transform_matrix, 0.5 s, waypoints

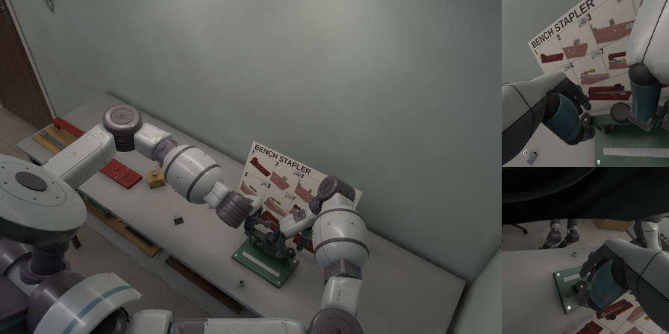R 671 -331 126, -1 0 -100, -69 73 1, 32, tips 22 31 154, 34 84 155, 9 84 155. L 671 -173 115, 1 1 -100, -94 -35 -1, 34, tips 22 -31 153, 34 -84 155, 9 -86 155. Base. Camera -37 -653 1250, 58 40 -71, 58 -82 1
right matrix: -0.728 -0.685 -0.013 0.671 -0.686 0.728 0.004 -0.331 0.007 0.012 -1.000 0.126; gripper: 0.032; thumb: 0.022 0.031 0.154; index: 0.034 0.084 0.155; middle: 0.009 0.084 0.155
left matrix: 0.353 -0.935 0.014 0.671 -0.936 -0.353 0.006 -0.173 0.000 -0.015 -1.000 0.115; gripper: 0.034; thumb: 0.022 -0.031 0.153; index: 0.034 -0.084 0.155; middle: 0.009 -0.086 0.155
base: 0.000 0.000 0.000

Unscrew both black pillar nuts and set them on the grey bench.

right matrix: -0.961 0.276 -0.004 0.668 0.276 0.961 0.009 -0.332 0.006 0.007 -1.000 0.126
left matrix: -0.524 -0.852 0.013 0.670 -0.852 0.524 -0.002 -0.171 -0.005 -0.013 -1.000 0.115; gripper: 0.033; middle: 0.009 -0.085 0.155
